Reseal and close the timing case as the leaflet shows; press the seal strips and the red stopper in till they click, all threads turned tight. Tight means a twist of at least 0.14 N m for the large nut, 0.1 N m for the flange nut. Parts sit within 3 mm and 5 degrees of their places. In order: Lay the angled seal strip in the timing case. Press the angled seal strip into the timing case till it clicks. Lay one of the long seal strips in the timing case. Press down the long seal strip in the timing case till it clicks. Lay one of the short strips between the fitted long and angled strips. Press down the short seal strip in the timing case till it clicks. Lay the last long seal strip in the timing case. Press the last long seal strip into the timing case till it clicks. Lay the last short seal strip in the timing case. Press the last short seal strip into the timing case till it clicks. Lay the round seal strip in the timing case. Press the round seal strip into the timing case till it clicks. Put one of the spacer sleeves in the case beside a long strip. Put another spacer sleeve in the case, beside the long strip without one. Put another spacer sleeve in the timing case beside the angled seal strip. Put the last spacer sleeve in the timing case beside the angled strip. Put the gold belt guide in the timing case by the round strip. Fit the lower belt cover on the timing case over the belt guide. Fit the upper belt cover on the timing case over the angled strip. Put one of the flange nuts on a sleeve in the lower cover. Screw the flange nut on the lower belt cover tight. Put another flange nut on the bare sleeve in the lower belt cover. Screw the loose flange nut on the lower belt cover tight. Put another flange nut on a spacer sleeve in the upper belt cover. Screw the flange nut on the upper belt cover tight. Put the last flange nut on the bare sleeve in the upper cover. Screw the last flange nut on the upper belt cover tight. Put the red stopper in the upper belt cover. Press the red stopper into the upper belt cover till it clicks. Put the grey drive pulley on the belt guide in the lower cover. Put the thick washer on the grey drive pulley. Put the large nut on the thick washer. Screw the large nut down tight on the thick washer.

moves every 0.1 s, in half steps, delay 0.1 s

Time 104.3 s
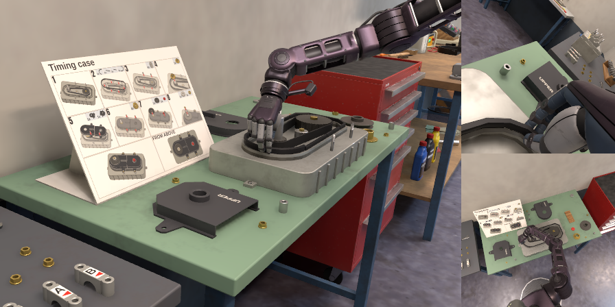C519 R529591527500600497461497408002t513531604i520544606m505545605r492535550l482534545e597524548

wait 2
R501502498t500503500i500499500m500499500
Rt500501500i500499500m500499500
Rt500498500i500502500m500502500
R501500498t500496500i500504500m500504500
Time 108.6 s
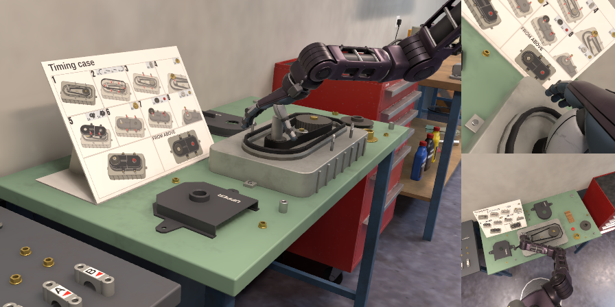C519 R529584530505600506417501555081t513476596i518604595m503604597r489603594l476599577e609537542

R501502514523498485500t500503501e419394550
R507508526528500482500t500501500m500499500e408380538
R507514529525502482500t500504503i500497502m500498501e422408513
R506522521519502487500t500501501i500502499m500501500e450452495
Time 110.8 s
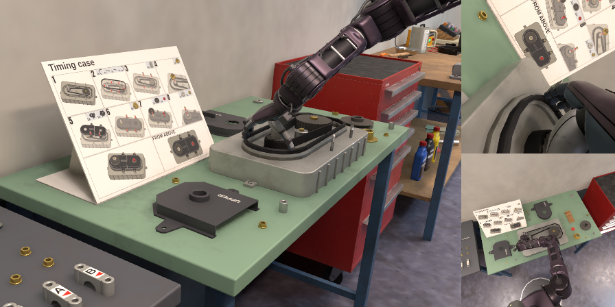C519 R530591536518594529417499555081t511478597i516601597m503601599r489601595l476598578e589517546

R502524501i503498501m501499500
R503528503t504500501
R504532501
R496502502500500500500t506501501i502496502
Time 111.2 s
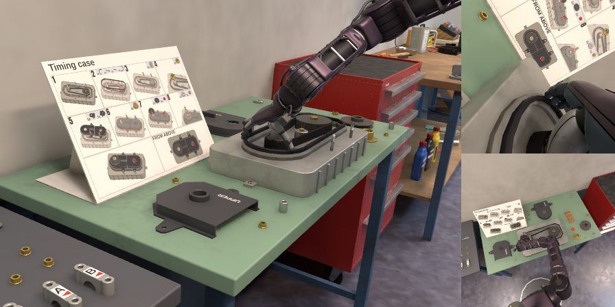C519 R529591535518594529417499555081t509478596i517602596m502601598r489601595l476598578e589517546

hold
Rt507502501i500496502m504499502
Rt507502501
Rt506503502i499498501m501499501
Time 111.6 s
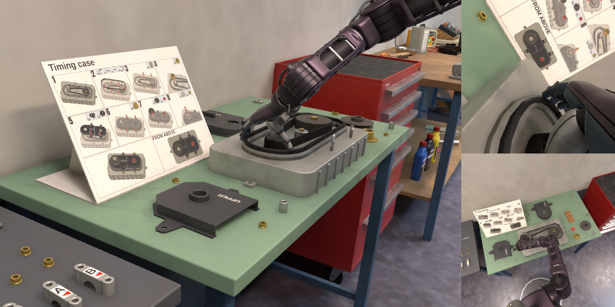C519 R529591536518594529417499555081t511477596i520599598m504601598r489601595l476598578e589517546

hold
R501498496500500500500t505501500i498501499m500501498r500502499l500502498
R503480487499496502500t505501500
R503464471496490505500i498501499m499501499
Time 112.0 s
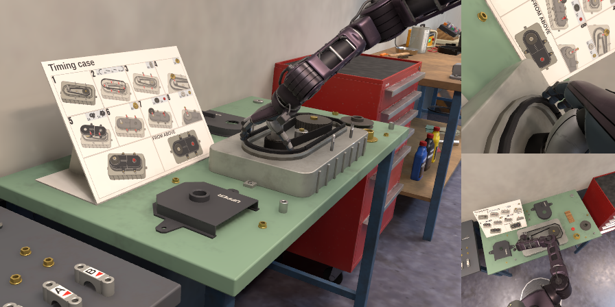C519 R529591536518594529416499555081t512477597i519600597m504601599r489602595l476598578e589517546

R502466442491482508500t501499499i499502499
R504480423486476507500t497499499e500494503
R505498426486476507500e498502496
R502504447491482505500
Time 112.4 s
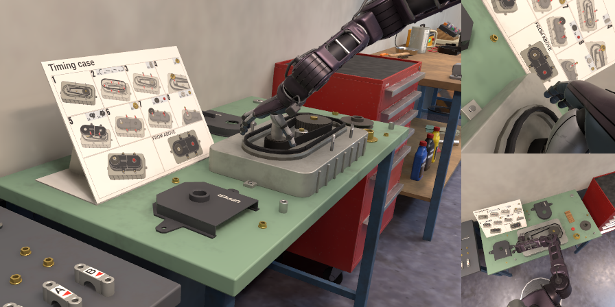C519 R529586527512596525411499546081t515477596i517602596m503602598r489603594l476600576e590516548

R502506470t499499500
hold
hold
R501500498
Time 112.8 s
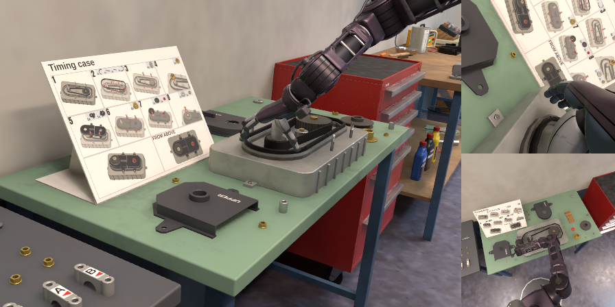C519 R529587520508597522408499539081t513476596i517602596m503602598r489603594l476600576e589516547

hold
Rt500501500i501499501
Rt500504503i501496504m500498502r500488504l500497503
Rt501508505i502491506m501493504r500456501l501479512
Rt501511506i502489506m502489506r502436478l504446505
Rt502509505i501491505m502490506r502449460l506439478
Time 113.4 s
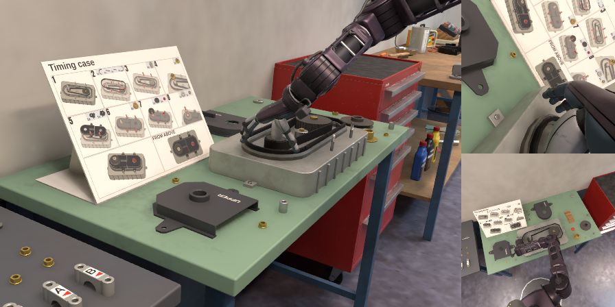C519 R529587520508597522408499539081t513480598i519598600m504600600r489584599l476593582e589516547

Rr502478465l505460464
Rt499503501r501496481l502488472
Rm500499500l501499490
Rt498504501i500498501m500497500r500499497l501500495
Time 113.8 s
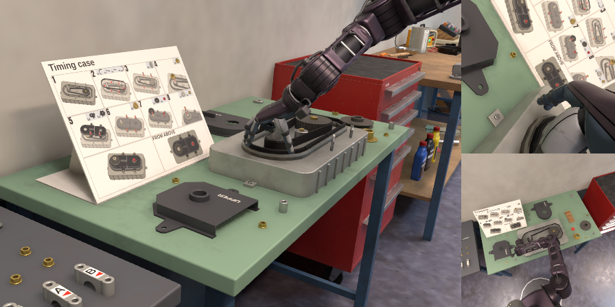C519 R529587520508597522408499539081t514489603i520588605m506590605r491534559l482532555e589516547

R504500485497494500500t499517501i500488500m500488500
R508504468493488502500m500488500r500500499
R516512443489480504500t500512500i501491499m500488500l500500499
R520524426486476504500t500512500i501489500m500488500
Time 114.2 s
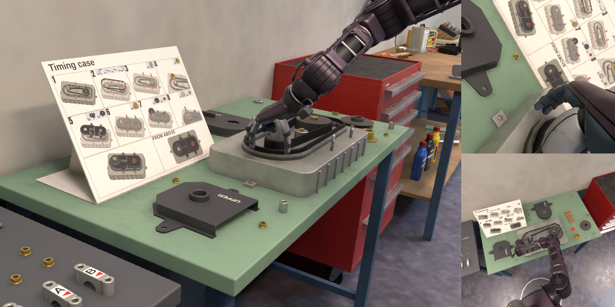C519 R530587518507598521407499536063t513503605i519577606m506580605r491534556l482532551e590517547

R523532413483472504500t500512500i500487500m500488500
R523536413481470505500t500507500i500489500m500488500e503524484
R525538414482470503500t500504500i500495500m500495500
R521538421483472502500t500499500i500499500m500498500
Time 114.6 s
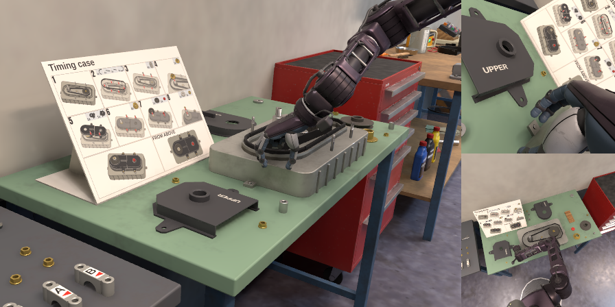C519 R533593503502599511402500520036t513515605i520563605m506565605r492534555l482533550e591521545

R517536436484476500500t500504499i500498499m500498499l500500499
R513530453487482500500t500500499i500499500m500499500
R509520474492490501500t500506499i500497500m500497499r500500499
Rt500500501i500501500m499500500r500500501
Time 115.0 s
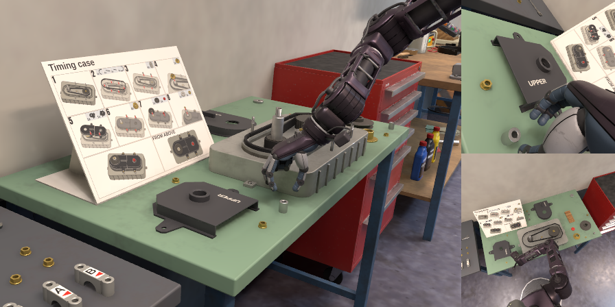C519 R537599490500600502400500504031t513518604i520561605m505562605r492534555l482533550e591525541

Rt500506500i499498500m500497500r500500499
Rt500498500i500501500m500500501r500500501l500500501
R500500497t500498500
R500504497
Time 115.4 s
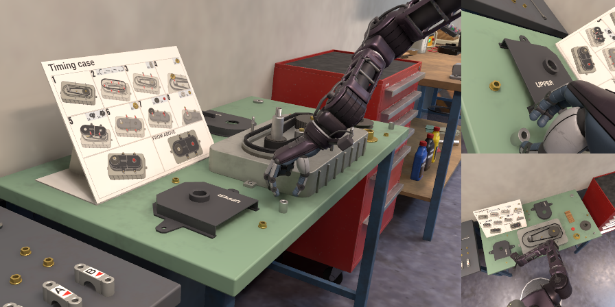C519 R537601489500600500400500502028t513520604i520560605m505560605r492534555l482532550e592526541

R497518497
R496530499
R497532497503498500500
R498524499
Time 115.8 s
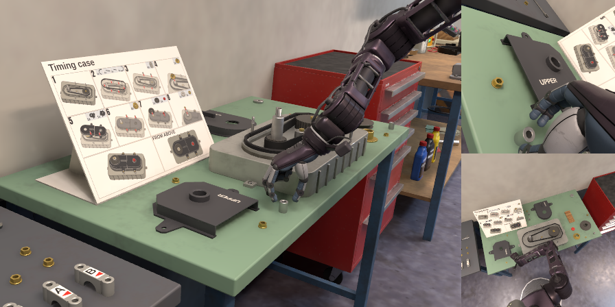C519 R536604489500600500400500502030t513518604i520561605m505561606r492534556l482532550e592528540

hold
R501504498
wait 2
R500502497t500502500i500498500m500497499
Rt500504500i500496500m500494499
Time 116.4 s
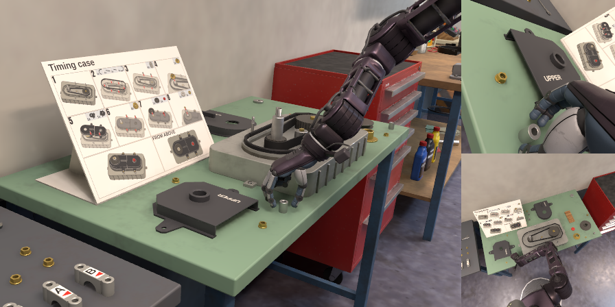C519 R536607489500600501400500502030t513518604i520561605m505561606r492534556l482532550e592529538

Rt500504500i500496500m500495500
Rt500504500i500496500m500496500
Rt500503500i500496500m500496500
Rt500503500i500496500m500495500
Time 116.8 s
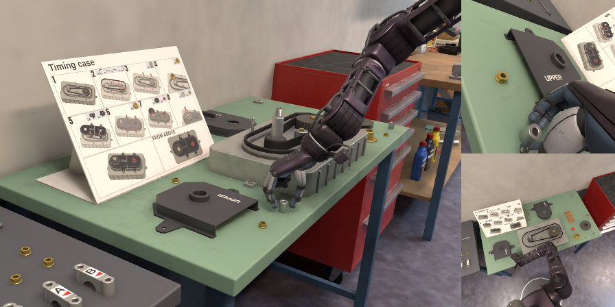C519 R536607489500600501400500501021t513522604i520556605m505555605r492534556l482532550e592529538

Rt500503500i500496500m500495500
Rt500504500i500496500m500495500
Rt500499500i500496500m500499500
Ri500495500m500501500
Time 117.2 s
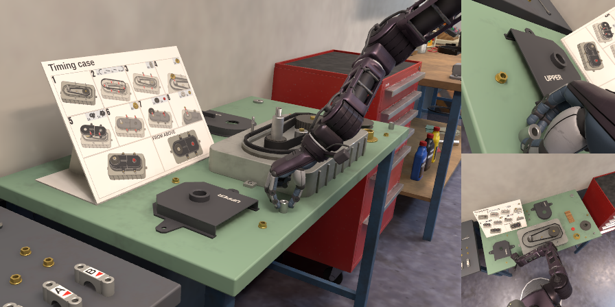C519 R536607489500600501400500501013t513525604i520551605m505550605r492534556l482532550e592529538

Rt500504499i499499500m500498499r500500499
Rt501512497i499498499m500495498r500500498l501501498
Rr500500497
Rt500508498l501500498
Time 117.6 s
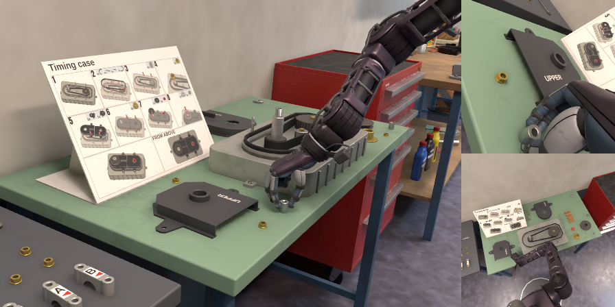C519 R536607489500600501400500501012t513526604i520550606m505549605r492534555l482533550e592529538

Rt500508498i499496498r500500498l500500498
Rt500509497i499495498m499494498r500500498l500500498
Rt501510497r500500498l500500498
Rr500500498l500500498e517514498
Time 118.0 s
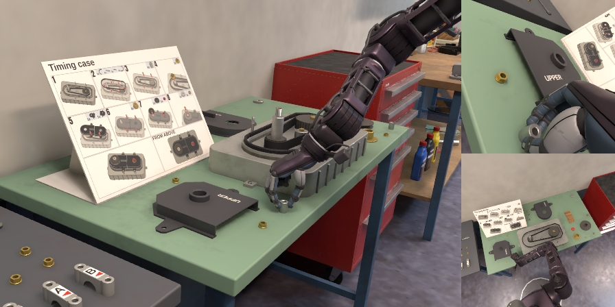C519 R536607489500600501400500501011t513526604i520550605m505549605r492534552l482533547e592529538

Rt501510497r500500498e536532494
Rr500500498l500501498e553546489
Re555550484
R501500498t500510497r500501498l500501498e556550479
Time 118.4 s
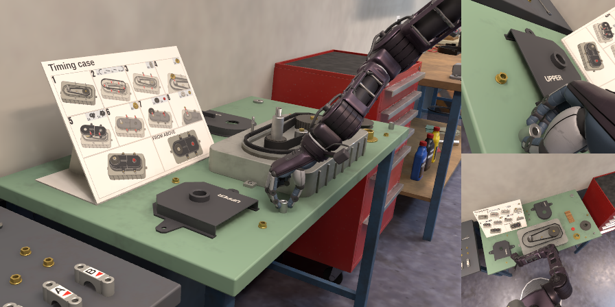C519 R536607489500600501400500501010t513527604i520550605m505549605r492534550l482534545e598534537

Re554548472
Re552546465
Re552542460
Rr500501499l500501500e551540454
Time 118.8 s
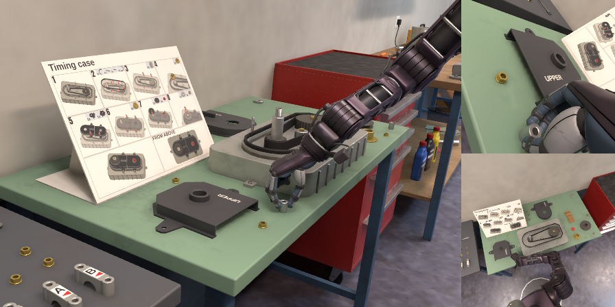C519 R536607489500600501400500501010t513527604i520550605m505549605r492535548l482535543e608543532

Re549538447
Re538530454
Rt500511497m500494497r499501500
Ri499495498
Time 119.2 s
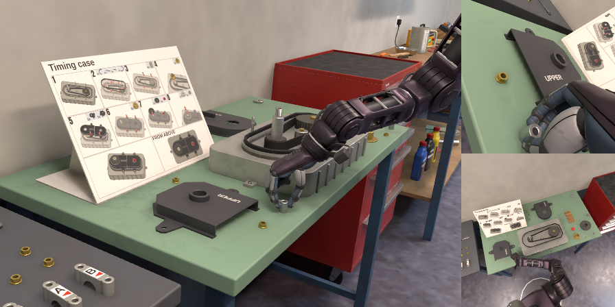C519 R536607489500600501400500501010t513527604i520550605m505549605r492535547l481535543e616550523

hold
Rt500512496
hold
R501490498i499494498
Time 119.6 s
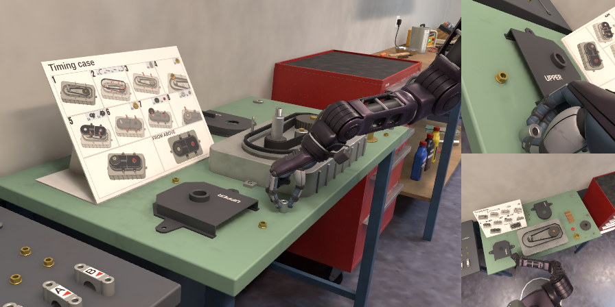C519 R536607489500600501400500501010t513527604i520550605m505548605r491536547l481536543e617550522

R503464503500496500500
R508436515500490500500t501513496m500493497
R520418538500484500500
R535416561500478500500
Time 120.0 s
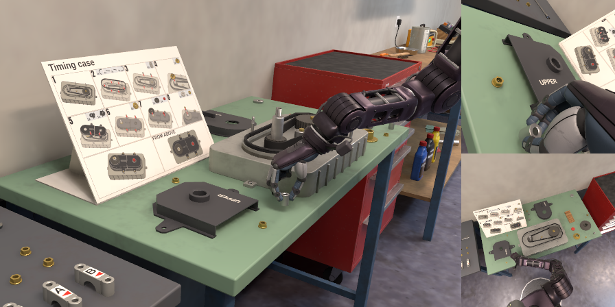C519 R537601490500600501400500499010t513527604i520550605m505549605r491536547l481536543e618549525

R547426578500476500500
R554440589500476500500
R556454596500476500500
R557462600500476500500
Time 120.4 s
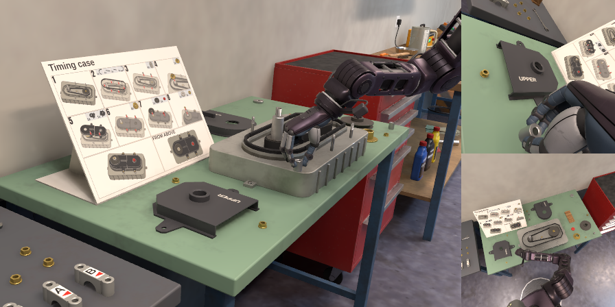C519 R545587503500600501401500485010t513527604i520550605m505549605r491536547l481536543e624541543

R559468601501476498500
R560474602501476498500
R560480602501476498500
R560486602498476499500
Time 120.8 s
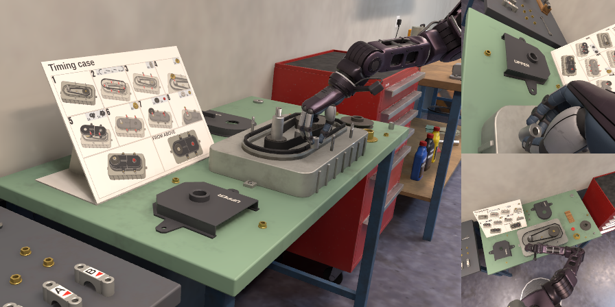C519 R556581523500600501405500469010t513527604i520550605m505549605r491536547l481536543e635525561

R559490601498478499500
R554494592500480500500
R542498574500484500500
R529502550500488500500
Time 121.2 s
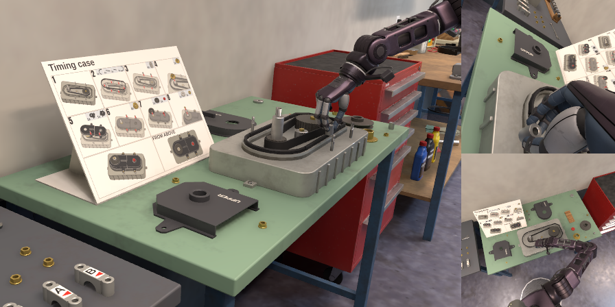C519 R567579542500600501410500456010t513527604i520550605m505549605r491536547l481536543e644506570

R514504524
hold
hold
R499500494501500498500
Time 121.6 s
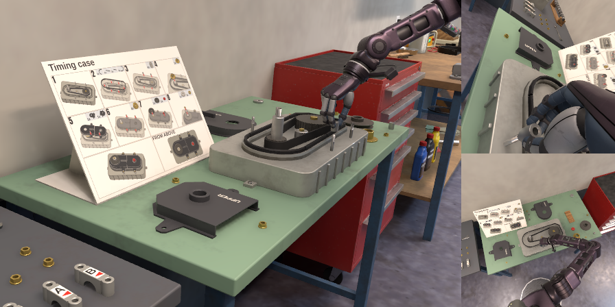C519 R570579549499600501413500451010t513527604i520550605m505549605r491536547l481536543e646501571

hold
hold
hold
R500502497502500501500
R501506496503500503500
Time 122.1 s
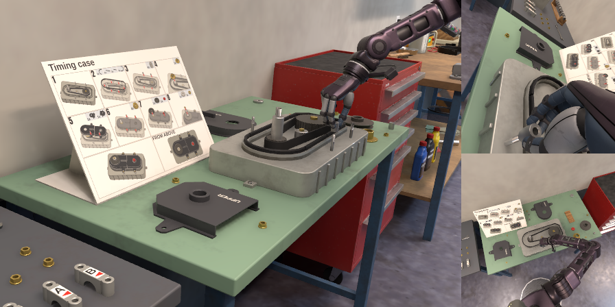C519 R570580549500600501413500451010t513527604i520550605m505549605r491536547l481536543e645502571

R501510496
R501512496
R500514497
R500514497
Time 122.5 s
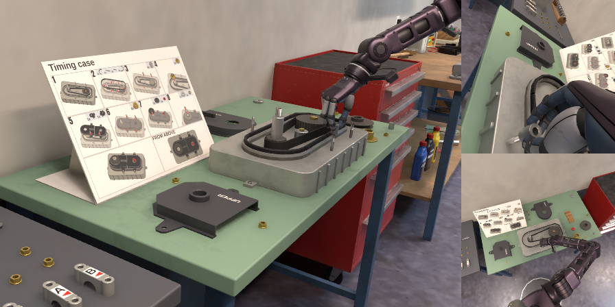C519 R571581548499600502413500451010t513527604i520550605m505549605r491536547l481536543e645503571

R500512497
R500512497
R500512497
R500512497
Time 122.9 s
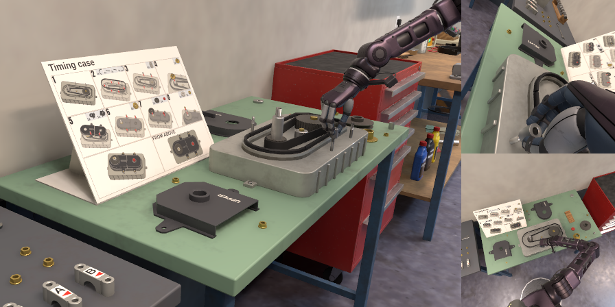C519 R570584548499600502413500451010t513527604i520550605m505549605r491536547l481536543e645504570

R500512497
R500512497
R500512497
R500512497
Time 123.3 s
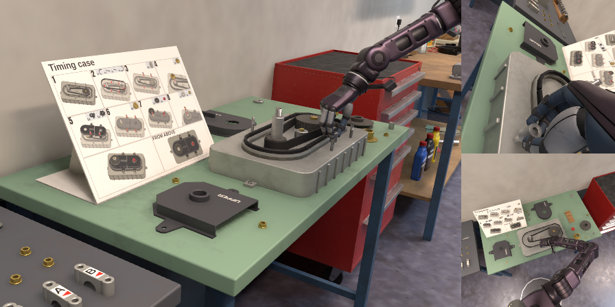C519 R570586548499600502413500451010t513527604i520550605m505549605r491536547l481536543e645506570

R500512497t500513496m500492496
R500512497
R500512497
R500512497
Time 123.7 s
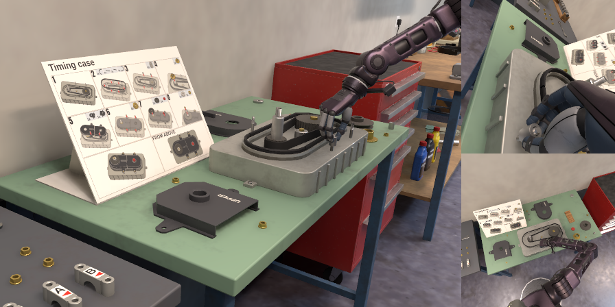C519 R570589548499600502413500451010t512527604i520550605m505549605r491536547l481536543e644508569

R501512498
R501512498
R500510497
hold
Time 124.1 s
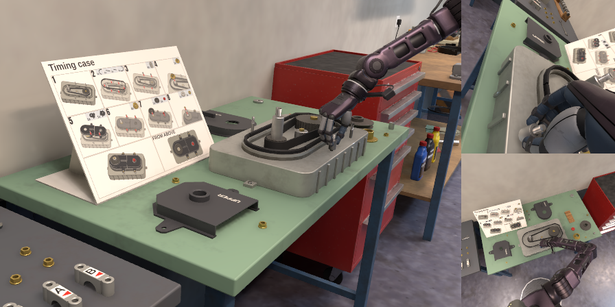C519 R570591548499600502413500451010t512527604i520550605m505549605r491536547l481536543e644509569

hold
hold
Rt500508498i499496499m500495498
R500496497t500501500i500499500m500499500
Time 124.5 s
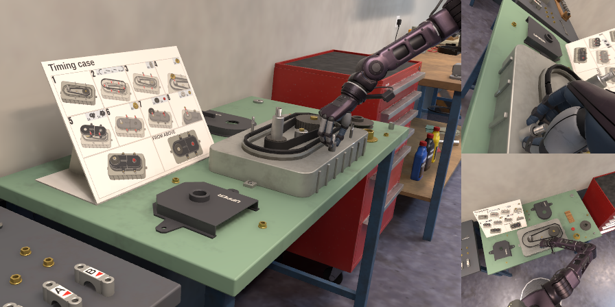C519 R570592548499600502413500451010t512527604i520550605m505548605r491536547l481536543e643510568

R500472497500502500500t500498500i500502500m500502500
R498444499500506500500t500497500i500504500m500504500
R492418501500516500500t500494500i500507500m500509500r500499501l500499501
R481412505498522499500t500494500i500507500r500500503
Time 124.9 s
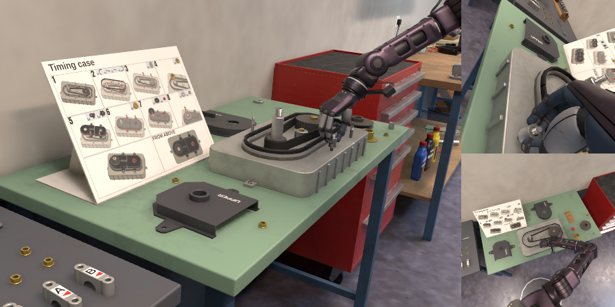C519 R570588549499600502412500452015t512524604i520552605m505551605r491536547l481536543e644507570

R470438508498524499500t500497500i500504500r500499505l500499503
R467474509498518499500r500499503l501498505
R475498505500510500500m501500500r501498503
R487502503500504500500r501499503l500500502
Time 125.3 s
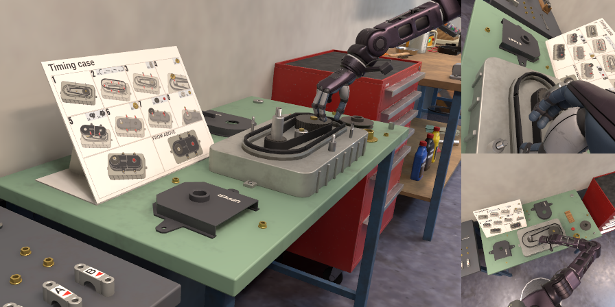C519 R566576550500600502406500465026t512520604i520558605m505559606r491535552l481534546e645502571

R498500499l500500502
Rr500500502
hold
hold
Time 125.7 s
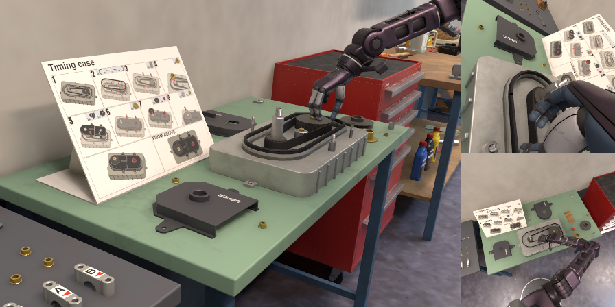C519 R565576551500600502406500466026t512520604i520558605m506558606r492534555l482533550e644503571

hold
hold
R498500496
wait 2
R498500499
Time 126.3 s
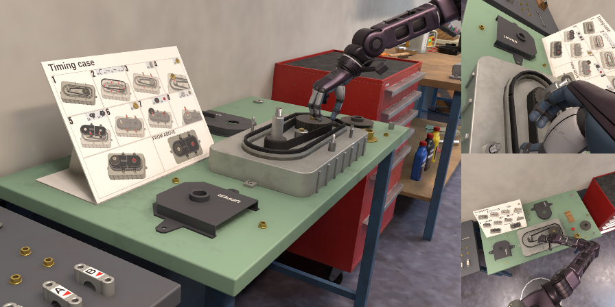C519 R564576550500600502406500466026t512520604i520558605m506558606r492534555l482533550e644503571

hold
B503499500
B511497500
B523495500
B536492500
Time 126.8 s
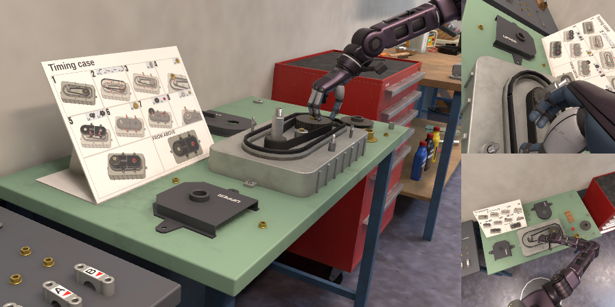C519 R564576551499600502406500466026t512520604i520558605m506558606r492534555l482533550e643503572

B547489500
B555486500
B561485500
B565484500
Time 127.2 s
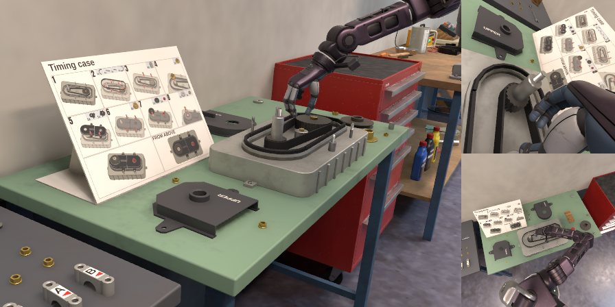C519 R547576560500600502406500466026t512520604i520558605m506558606r492534555l482533550e627504580

B565484500
B563485500
B558486500
B551488500
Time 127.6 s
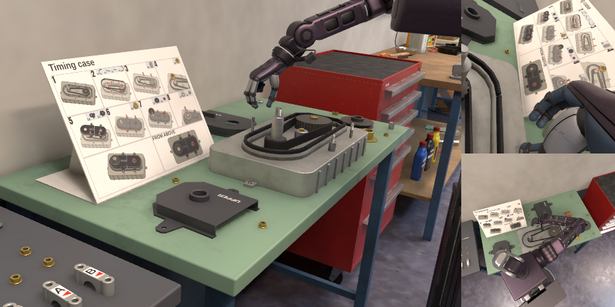C519 R524576574500600502406500466026t512520604i520558605m506558606r492534555l482533550e604503594

B542490500
B531492500
B518495500
hold
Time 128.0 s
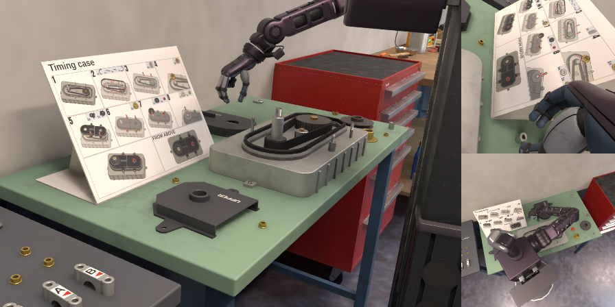C519 R507577583500600502406501466026t512520604i520558605m506558606r492534555l482533550e588503603

hold
R505496494
hold
hold
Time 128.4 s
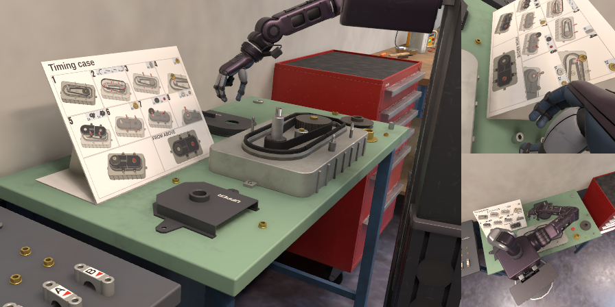C519 R507576584500600502406500466026t512520604i520558605m506558606r492534555l482533550e587503604

R483518504500508500500t500498500i500502500m500502500
R472536508500518500500
R458560509498528499500
R450576513498534499500
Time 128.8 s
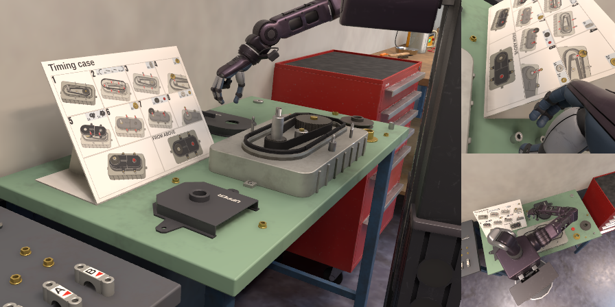C519 R505579585500600502404500471029t512519604i520560605m506560606r492534555l482533550e585506603

R447584513499536502500
R453582513499536502500
R464568509500530500500
R475552505500522500500
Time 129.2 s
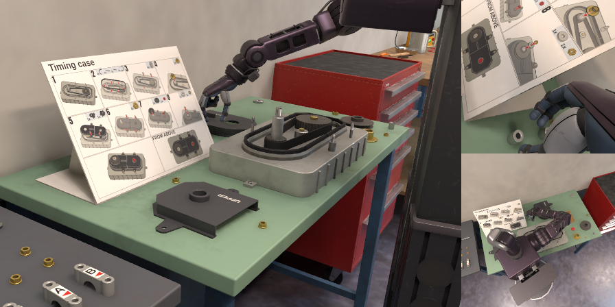C519 R496594587500600500400500492030t512518604i520560605m506560606r492534555l482533550e578521596

R487528503
hold
hold
hold
